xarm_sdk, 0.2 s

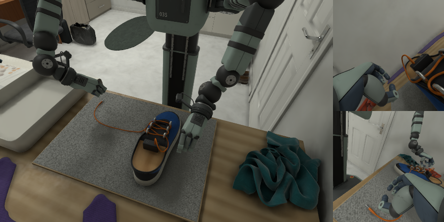R 452 -196 89, -42 5 -90, -2 100 6, 7, tips 15 26 90, 15 54 91, 5 36 62, -8 34 56. L 632 181 115, 54 -17 -83, -84 0 -54, 7, tips 15 -25 91, 15 -54 92, 5 -36 62, -8 -34 55. Base. Camera 939 224 582, -68 -19 -71, -30 95 3
right.set_servo_cartesian([452.1, -195.8, 88.9, 176.2, -24.9, -177.3])
right.set_gripper_position(73)
right.move_thumb(14.8, 25.5, 90.2)
right.move_index(14.7, 53.6, 91.5)
right.move_middle(5.4, 36.5, 62.1)
right.move_ring(-8.2, 34.0, 55.7)
left.set_servo_cartesian([631.5, 180.7, 115.5, -146.6, -8.5, -95.4])
left.set_gripper_position(75)
left.move_thumb(14.8, -25.2, 90.6)
left.move_index(14.6, -53.5, 91.8)
left.move_middle(5.4, -36.4, 62.1)
left.move_ring(-8.1, -33.7, 55.2)
base.move(0.0, 0.0, 0.0)

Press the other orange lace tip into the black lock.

right.set_servo_cartesian([443.1, -211.2, 50.9, 179.4, -29.8, -179.7])
right.set_gripper_position(76)
right.move_thumb(14.7, 25.6, 90.1)
right.move_index(14.8, 53.8, 91.3)
right.move_middle(5.4, 36.5, 62.2)
right.move_ring(-8.3, 34.0, 55.8)
left.set_gripper_position(72)
left.move_thumb(14.7, -25.1, 90.6)
left.move_index(15.4, -53.9, 91.7)
left.move_middle(5.4, -36.4, 62.3)
left.move_ring(-8.1, -33.7, 54.9)
